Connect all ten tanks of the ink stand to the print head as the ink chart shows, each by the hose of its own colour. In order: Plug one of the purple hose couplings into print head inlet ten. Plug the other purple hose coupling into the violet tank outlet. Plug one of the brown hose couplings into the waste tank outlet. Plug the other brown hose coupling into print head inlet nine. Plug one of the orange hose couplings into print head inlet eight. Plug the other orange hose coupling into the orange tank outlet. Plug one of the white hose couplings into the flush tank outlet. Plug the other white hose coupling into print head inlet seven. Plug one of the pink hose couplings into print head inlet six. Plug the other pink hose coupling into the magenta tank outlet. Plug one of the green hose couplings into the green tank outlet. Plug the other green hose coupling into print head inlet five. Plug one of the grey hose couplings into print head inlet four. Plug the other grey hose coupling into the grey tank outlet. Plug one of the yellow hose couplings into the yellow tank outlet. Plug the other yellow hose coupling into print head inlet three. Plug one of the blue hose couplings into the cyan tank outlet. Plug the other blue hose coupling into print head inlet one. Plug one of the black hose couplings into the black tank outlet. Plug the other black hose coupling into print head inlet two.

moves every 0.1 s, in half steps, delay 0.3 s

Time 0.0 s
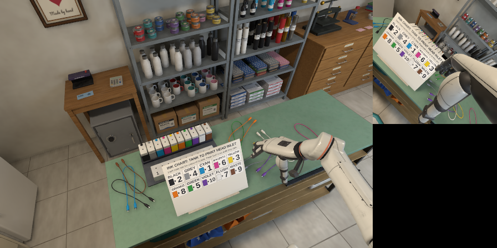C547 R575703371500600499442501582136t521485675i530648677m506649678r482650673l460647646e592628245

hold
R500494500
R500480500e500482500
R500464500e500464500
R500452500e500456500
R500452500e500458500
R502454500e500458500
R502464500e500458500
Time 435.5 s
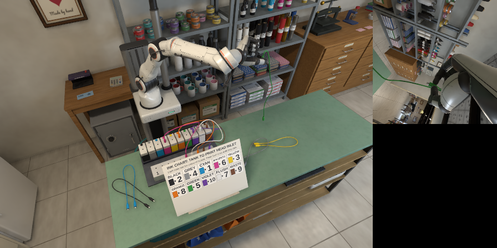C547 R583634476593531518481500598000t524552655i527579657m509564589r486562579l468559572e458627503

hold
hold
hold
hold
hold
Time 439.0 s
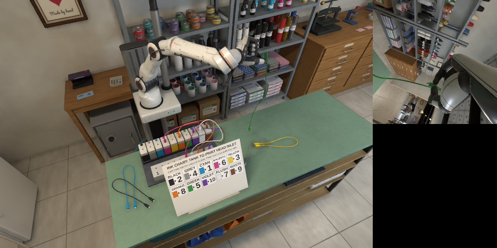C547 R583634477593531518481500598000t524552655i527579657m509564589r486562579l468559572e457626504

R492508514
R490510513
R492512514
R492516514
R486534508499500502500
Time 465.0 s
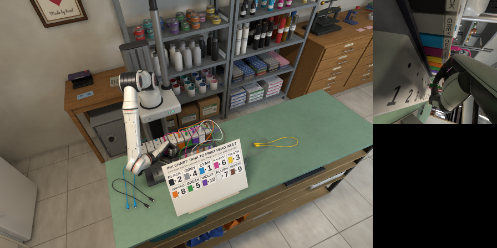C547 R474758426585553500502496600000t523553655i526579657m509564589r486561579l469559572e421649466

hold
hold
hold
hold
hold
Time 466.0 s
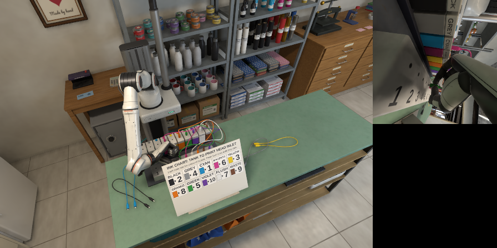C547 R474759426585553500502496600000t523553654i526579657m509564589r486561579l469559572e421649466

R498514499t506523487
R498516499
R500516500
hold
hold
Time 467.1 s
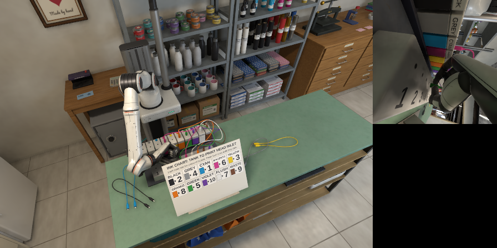C547 R475761426585553500502496600000t523553654i527580658m509564589r486561579l469559572e421650465

R483470501t500496500i500502499
R482456503t501492500i499508499m500499506r500498505l501498505
R483444504t501489501i498511499m500499508
R486426503t501491500m500499508r500497510l501497508
R489408503t501495500m500500509r500499506l500499505
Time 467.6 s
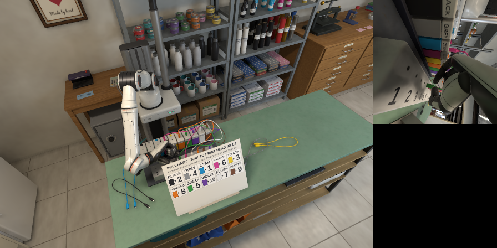C547 R472756426585553500502496600003t522549654i526583658m509564589r486561579l469559572e420648467

R490396501m500500508r500500505l500500504
R492396502m500500506r500500503l501500502
R496410502m500500503r500500503l501500502
R501434503r500500503l501500502
R502466501r500499502l500500502
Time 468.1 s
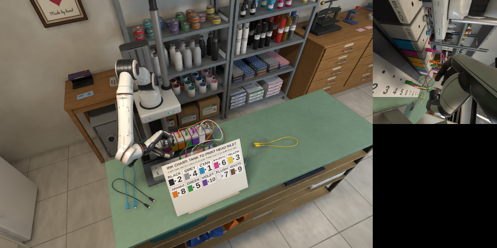C547 R468733426585553500503497600018t524539654i524594657m509562603r486559589l469557581e418637476

Rr500499502
Rl500499501
Rl501499501
R501494503
R501476503
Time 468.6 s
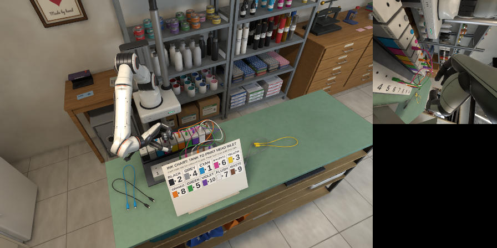C547 R468722426585553500502496600018t524539655i524594657m509562605r486557593l469556584e418631482

R499458502
R499448502
R499452502
R501470503
hold
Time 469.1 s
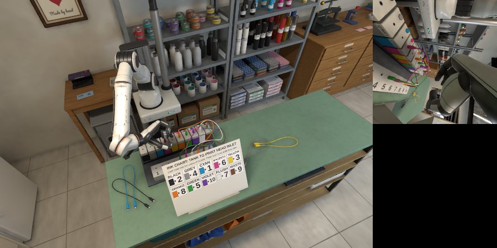C547 R468716426585553500502496600018t524539655i524594657m509562605r486557594l470555584e418630483

hold
hold
R499498502 B500501500
B500507500
B500518500
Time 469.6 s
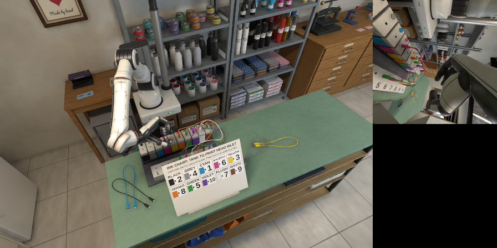C547 R468711426585553500502496600018t524539655i524594657m509562605r486557594l470555584e418628485

B500530500
B501542500
B501552500
B501558499
B501562499
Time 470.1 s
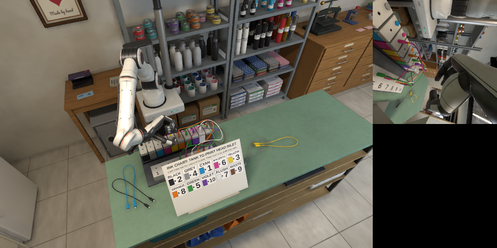C547 R476711429585553501502496600018t524539655i524594657m509562605r486557594l470555584e425628488

B501564500
B500562500
B500559500
B501553500
B501544500
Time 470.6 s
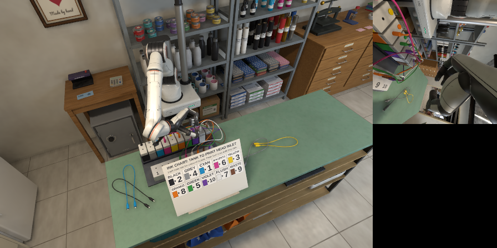C547 R507711440585553500502496600018t524539655i524594657m509562605r486557594l470555584e454628499

B501534500
B500521500
B500509500
hold
hold
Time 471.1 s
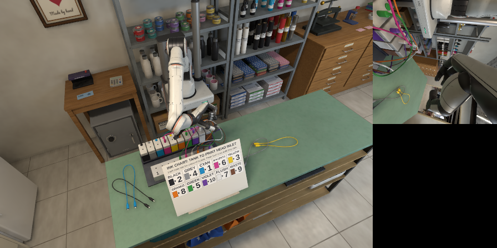C547 R530711448585553500502496600018t524539655i524594657m509562605r486557594l470555584e479628508

hold
hold
R524498496499500502500
R550496488497496505500
R574496482491488515500
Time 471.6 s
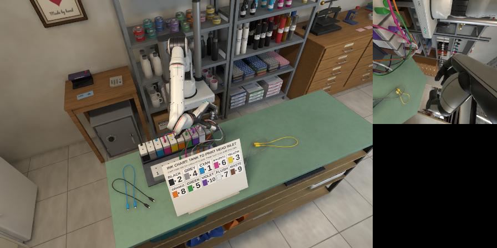C547 R531711449585553500502496600018t524539655i524594657m509562605r486557594l470555584e481628508

R588492479483482527500
R595490479478476536500
R590490480476472539500
R587494481473472540500
R583498483473472540500
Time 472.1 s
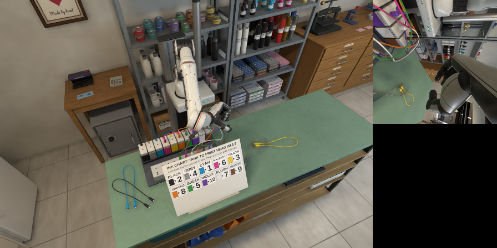C547 R548711444576565504491504600018t524539655i524594657m509562605r486557594l470555584e489630506

R575508485473472540500
R571518485473472540500
R564532488473472540500
R555544491475472541500
R540556496475472541500
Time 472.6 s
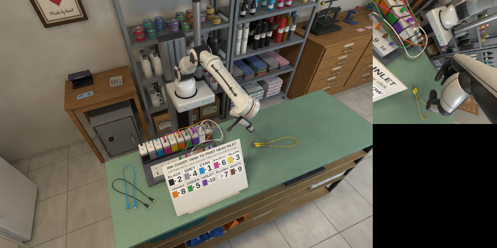C547 R568713439545589504460516590018t524539655i524594657m509562605r486557594l470555584e510639503

R526566500473470540500
R515572502473470540500
R508576503475472541500
R505588503475472541500
R502600501476472539500
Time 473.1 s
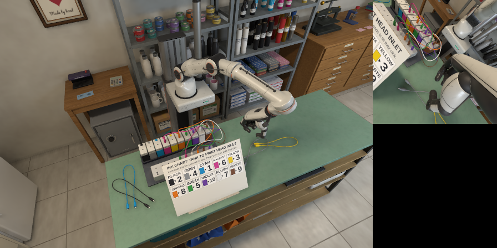C547 R578728437509599489431514571018t524539655i524594657m509562605r486557594l470555584e531654503

R498602496480478528500
R493596493488488516500
R489580491495494509500
R490560489
R494530494
